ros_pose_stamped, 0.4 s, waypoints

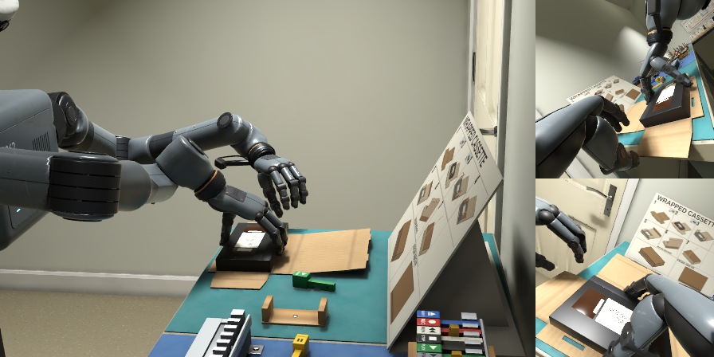R 520 83 28, 4 22 -98, 100 -6 2, 96, tips 17 -12 122, 29 105 124, 6 104 125, -18 104 121. L 564 243 42, 33 -45 -83, -47 69 -55, 45, tips 17 -16 124, 26 -78 125, 6 -77 124, -15 -78 121. Camera 755 -1203 560, -15 94 -30, 99 14 -5
right_pose: {position: {x: 0.5198, y: 0.0826, z: 0.0279}, orientation: {x: -0.723, y: -0.682, z: -0.088, w: 0.067}}
right_gripper: {position: 0.0960}
right_thumb: {thumb_x: 0.0172, thumb_y: -0.0118, thumb_z: 0.1222}
right_index: {index_x: 0.0290, index_y: 0.1050, index_z: 0.1237}
right_middle: {middle_x: 0.0056, middle_y: 0.1044, middle_z: 0.1246}
right_ring: {ring_x: -0.0178, ring_y: 0.1045, ring_z: 0.1208}
left_pose: {position: {x: 0.5636, y: 0.2429, z: 0.0417}, orientation: {x: -0.285, y: 0.914, z: -0.274, w: 0.092}}
left_gripper: {position: 0.0455}
left_thumb: {thumb_x: 0.0172, thumb_y: -0.0158, thumb_z: 0.1237}
left_index: {index_x: 0.0264, index_y: -0.0782, index_z: 0.1251}
left_middle: {middle_x: 0.0056, middle_y: -0.0773, middle_z: 0.1243}
left_ring: {ring_x: -0.0154, ring_y: -0.0784, ring_z: 0.1211}

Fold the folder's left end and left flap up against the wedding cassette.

right_pose: {position: {x: 0.5188, y: 0.0821, z: 0.0117}, orientation: {x: -0.724, y: -0.682, z: -0.078, w: 0.068}}
right_gripper: {position: 0.0847}
right_thumb: {thumb_x: 0.0181, thumb_y: 0.0167, thumb_z: 0.1265}
right_index: {index_x: 0.0280, index_y: 0.0926, index_z: 0.1265}
right_middle: {middle_x: 0.0056, middle_y: 0.0973, middle_z: 0.1256}
right_ring: {ring_x: -0.0178, ring_y: 0.1003, ring_z: 0.1218}
left_pose: {position: {x: 0.5608, y: 0.2405, z: 0.0062}, orientation: {x: -0.265, y: 0.904, z: -0.322, w: 0.096}}
left_gripper: {position: 0.0456}
left_thumb: {thumb_x: 0.0171, thumb_y: -0.0153, thumb_z: 0.1236}
left_index: {index_x: 0.0268, index_y: -0.0785, index_z: 0.1249}
left_middle: {middle_x: 0.0056, middle_y: -0.0769, middle_z: 0.1238}
left_ring: {ring_x: -0.0158, ring_y: -0.0782, ring_z: 0.1211}
